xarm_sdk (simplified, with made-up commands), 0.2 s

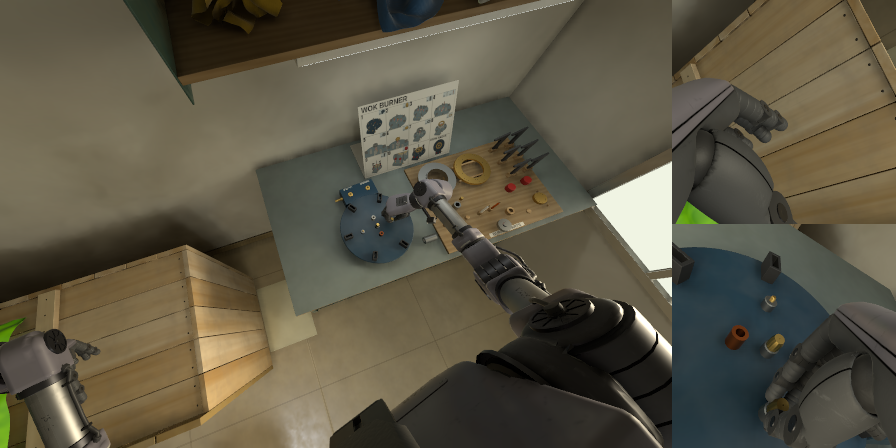R 401 -406 62, -2 -1 -100, 55 84 -2, 5, tips 14 35 124, 21 55 126, 5 54 124, -12 42 57, -28 39 52. L 410 524 292, -54 21 -82, -84 -13 52, 96, tips 15 12 123, 26 -105 124, 5 -106 125, -16 -106 122, -40 -102 103. Base. Camera 208 -29 943, 31 -19 -93, -53 -85 0
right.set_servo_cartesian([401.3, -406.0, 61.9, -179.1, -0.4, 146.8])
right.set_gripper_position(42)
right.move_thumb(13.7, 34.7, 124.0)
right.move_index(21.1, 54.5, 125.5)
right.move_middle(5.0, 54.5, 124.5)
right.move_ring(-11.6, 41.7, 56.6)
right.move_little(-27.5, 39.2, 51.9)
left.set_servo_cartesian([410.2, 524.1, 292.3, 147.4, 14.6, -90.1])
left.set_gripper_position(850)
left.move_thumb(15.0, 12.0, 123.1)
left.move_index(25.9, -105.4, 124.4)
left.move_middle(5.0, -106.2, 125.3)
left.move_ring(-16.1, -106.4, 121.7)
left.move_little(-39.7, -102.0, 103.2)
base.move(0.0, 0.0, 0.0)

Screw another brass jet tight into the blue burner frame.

right.set_servo_cartesian([401.4, -405.9, 61.9, -179.7, -0.1, 119.3])
right.set_gripper_position(0)
right.move_thumb(16.2, 47.4, 119.9)
right.move_index(20.1, 46.1, 122.3)
right.move_middle(5.0, 50.1, 122.6)
right.move_ring(-11.5, 41.8, 56.4)
right.move_little(-27.5, 40.2, 50.9)
left.set_servo_cartesian([410.3, 524.0, 292.3, 147.4, 14.6, -90.1])
base.move(0.0, -0.1, 0.0)
